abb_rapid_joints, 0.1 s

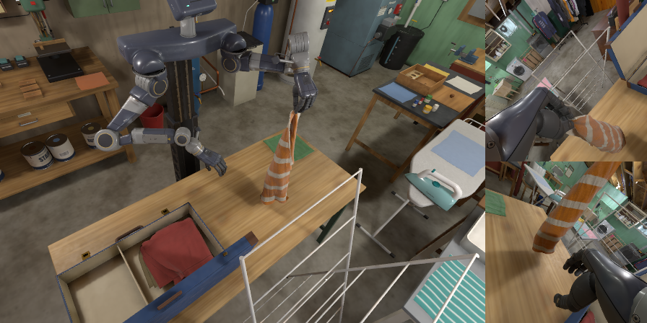R joints 76 51 -121 122 24 -46 24, 378 -82 284, 13 11 -99, 76 63 17, 52, tips 15 13 125, 21 80 126, 4 80 126, -13 81 122, -28 82 109. L joints 36 98 -50 81 73 -98 25, 558 170 654, 0 0 -100, -97 26 0, 0, tips 15 -37 125, 21 -52 126, 5 -49 126, -13 -47 122, -27 -49 109. Torso joints 797. Base. Camera 1055 -545 1235, -50 46 -73, 61 79 9
T_ROB_R: MoveAbsJ [76.5,50.8,-121.2,122.1,23.8,-45.6,24.4], vmax, fine, tool0;
T_ROB_R: g_MoveTo 52.0;
T_ROB_R: Set_thumb [14.8,13.3,124.5];
T_ROB_R: Set_index [21.2,80.3,125.6];
T_ROB_R: Set_middle [3.8,80.4,125.8];
T_ROB_R: Set_ring [-12.8,81.0,121.6];
T_ROB_R: Set_little [-27.6,82.5,109.1];
T_ROB_L: MoveAbsJ [36.0,98.2,-49.8,80.7,72.9,-98.2,25.1], vmax, fine, tool0;
T_ROB_L: g_MoveTo 0.0;
T_ROB_L: Set_thumb [14.8,-36.6,124.8];
T_ROB_L: Set_index [21.4,-51.6,125.9];
T_ROB_L: Set_middle [5.3,-48.8,126.4];
T_ROB_L: Set_ring [-12.9,-47.3,121.6];
T_ROB_L: Set_little [-27.2,-49.3,109.3];
Set_torso [796.8];
Set_base [0.0,0.0,0.0];

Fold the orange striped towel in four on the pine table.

T_ROB_R: g_MoveTo 51.9;
T_ROB_R: Set_thumb [14.9,12.8,124.5];
T_ROB_R: Set_index [21.1,80.2,126.1];
T_ROB_R: Set_ring [-12.7,80.4,121.6];
T_ROB_R: Set_little [-27.6,82.6,109.1];
T_ROB_L: Set_thumb [20.6,-76.9,102.4];
T_ROB_L: Set_index [19.2,-29.5,114.3];
T_ROB_L: Set_middle [4.9,-35.5,118.6];
T_ROB_L: Set_ring [-12.9,-48.0,121.6];
T_ROB_L: Set_little [-27.1,-50.1,109.3];
Set_base [0.0,0.2,0.0];
